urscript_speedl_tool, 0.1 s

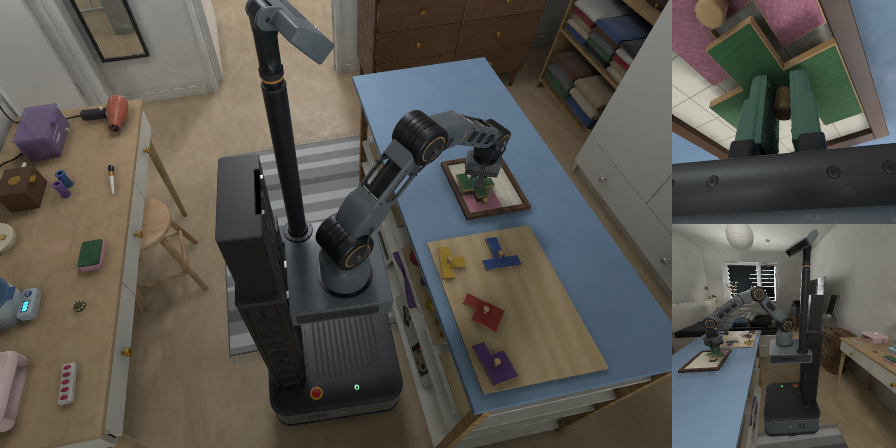R 408 1014 899, -1 100 -1, -99 -1 16, 13. Base. Camera 1070, -3 81 59, 100 3 0

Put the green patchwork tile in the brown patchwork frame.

speedl(in_tool([0.006, -0.001, 0.025, 0.00, 0.00, 0.00]), a=5)
rq_move(255)
set_base([0.000, 0.000, 0.00])
